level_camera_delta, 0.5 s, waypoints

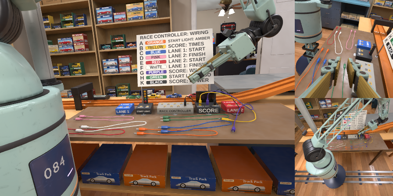R 198 113 750, -83 56 2, 2 0 100, 20. Base. Camera 303, -2 25 97, 100 7 0

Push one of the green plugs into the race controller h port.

R500500500 B458500500
